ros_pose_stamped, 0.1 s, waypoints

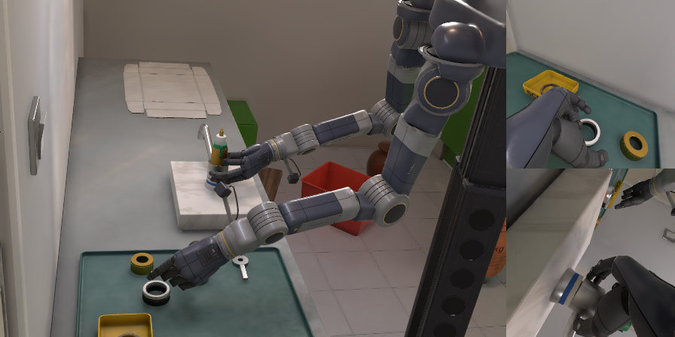R 531 -37 104, 95 -15 -28, 13 99 -6, 64, tips 15 7 124, 24 86 126, 6 87 126, -10 41 65, -21 40 58. L 578 372 72, 62 -36 -69, -50 -87 0, 42, tips 15 -7 124, 15 -86 126, 6 -44 74, -9 -40 66, -21 -39 60. Base. Camera 375 1434 884, 4 -89 -46, -99 -11 11
right_pose: {position: {x: 0.5308, y: -0.0372, z: 0.1035}, orientation: {x: 0.035, y: 0.799, z: -0.066, w: 0.597}}
right_gripper: {position: 0.0640}
right_thumb: {thumb_x: 0.0151, thumb_y: 0.0075, thumb_z: 0.1244}
right_index: {index_x: 0.0241, index_y: 0.0864, index_z: 0.1255}
right_middle: {middle_x: 0.0063, middle_y: 0.0865, middle_z: 0.1257}
right_ring: {ring_x: -0.0098, ring_y: 0.0408, ring_z: 0.0653}
right_little: {little_x: -0.0214, little_y: 0.0396, little_z: 0.0583}
left_pose: {position: {x: 0.5780, y: 0.3724, z: 0.0722}, orientation: {x: 0.889, y: -0.238, z: 0.378, w: 0.103}}
left_gripper: {position: 0.0425}
left_thumb: {thumb_x: 0.0150, thumb_y: -0.0074, thumb_z: 0.1244}
left_index: {index_x: 0.0151, index_y: -0.0862, index_z: 0.1255}
left_middle: {middle_x: 0.0061, middle_y: -0.0436, middle_z: 0.0744}
left_ring: {ring_x: -0.0094, ring_y: -0.0397, ring_z: 0.0658}
left_little: {little_x: -0.0213, little_y: -0.0391, little_z: 0.0598}
base: {forward: 0.0000, left: 0.0000, turn_left: 0.000}

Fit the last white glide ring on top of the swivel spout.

right_pose: {position: {x: 0.5311, y: -0.0372, z: 0.1038}, orientation: {x: 0.035, y: 0.797, z: -0.067, w: 0.599}}
right_thumb: {thumb_x: 0.0148, thumb_y: 0.0074, thumb_z: 0.1246}
right_index: {index_x: 0.0241, index_y: 0.0862, index_z: 0.1255}
right_middle: {middle_x: 0.0063, middle_y: 0.0863, middle_z: 0.1256}
right_ring: {ring_x: -0.0098, ring_y: 0.0398, ring_z: 0.0660}
right_little: {little_x: -0.0213, little_y: 0.0385, little_z: 0.0595}
left_pose: {position: {x: 0.5786, y: 0.3719, z: 0.0733}, orientation: {x: 0.889, y: -0.238, z: 0.378, w: 0.103}}
left_gripper: {position: 0.0427}
left_thumb: {thumb_x: 0.0152, thumb_y: -0.0077, thumb_z: 0.1244}
left_index: {index_x: 0.0151, index_y: -0.0863, index_z: 0.1255}
left_middle: {middle_x: 0.0061, middle_y: -0.0436, middle_z: 0.0747}
left_little: {little_x: -0.0209, little_y: -0.0387, little_z: 0.0595}
base: {forward: 0.0000, left: -0.0005, turn_left: 0.000}
